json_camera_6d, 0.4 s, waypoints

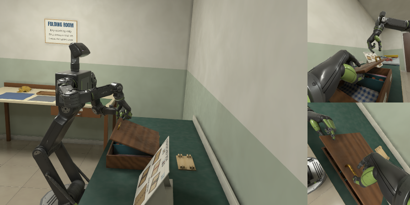R -219 104 1777, -34 92 20, 85 21 49, 15, tips 15 26 124, 16 68 125, 6 43 74, -10 40 66, -21 39 59. L -223 128 1985, -1 63 -78, -63 60 50, 12, tips 15 -28 124, 15 -65 125, 6 -44 74, -10 -40 66, -21 -39 59. Base. Camera 777, 6 -97 -23
{"right": {"position": [-0.219, 0.104, 1.777], "rotation": [-0.404, -0.339, 0.850, 0.849, 0.207, 0.486], "gripper": 0.015, "thumb": [0.015, 0.026, 0.124], "index": [0.016, 0.068, 0.125], "middle": [0.006, 0.043, 0.074], "ring": [-0.010, 0.040, 0.066], "little": [-0.021, 0.039, 0.059]}, "left": {"position": [-0.223, 0.128, 1.985], "rotation": [-0.776, -0.496, -0.390, -0.631, 0.597, 0.496], "gripper": 0.012, "thumb": [0.015, -0.028, 0.124], "index": [0.015, -0.065, 0.125], "middle": [0.006, -0.044, 0.074], "ring": [-0.010, -0.040, 0.066], "little": [-0.021, -0.039, 0.059]}, "base": [0.000, 0.000, 0.000]}

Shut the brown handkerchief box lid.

{"right": {"position": [-0.226, 0.143, 1.786], "rotation": [-0.374, -0.347, 0.860, 0.854, 0.234, 0.465], "gripper": 0.001, "thumb": [0.016, 0.032, 0.122], "index": [0.016, 0.063, 0.123], "middle": [0.006, 0.043, 0.073], "ring": [-0.010, 0.040, 0.065], "little": [-0.021, 0.040, 0.059]}, "left": {"position": [-0.224, 0.127, 1.984], "rotation": [-0.775, -0.495, -0.392, -0.631, 0.595, 0.498], "gripper": 0.009, "thumb": [0.016, -0.031, 0.124], "index": [0.015, -0.065, 0.125], "middle": [0.006, -0.044, 0.074], "ring": [-0.010, -0.040, 0.066], "little": [-0.021, -0.039, 0.059]}, "base": [0.000, 0.000, 0.000]}
